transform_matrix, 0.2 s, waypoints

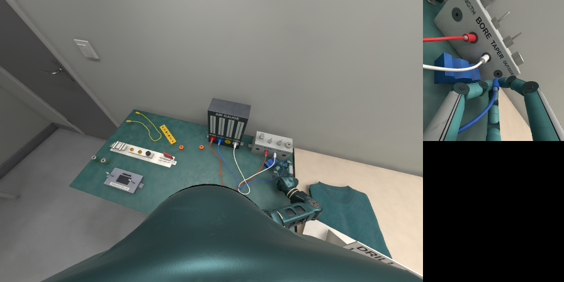R 389 -418 851, 94 -29 -16, -19 -88 43, 4, tips 0 -9 150, 16 9 151, -4 2 148. Base. Camera 100 -5 1552, 55 -4 -83, -7 -100 0
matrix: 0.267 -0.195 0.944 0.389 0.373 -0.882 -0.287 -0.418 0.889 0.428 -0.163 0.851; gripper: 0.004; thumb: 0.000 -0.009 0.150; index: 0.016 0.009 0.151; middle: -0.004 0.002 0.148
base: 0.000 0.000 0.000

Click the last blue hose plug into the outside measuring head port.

matrix: 0.234 -0.228 0.945 0.396 0.331 -0.896 -0.298 -0.421 0.914 0.382 -0.134 0.849; gripper: 0.000; thumb: 0.000 0.005 0.142; index: -0.004 -0.002 0.139; middle: 0.012 -0.007 0.137
base: 0.000 0.000 0.001
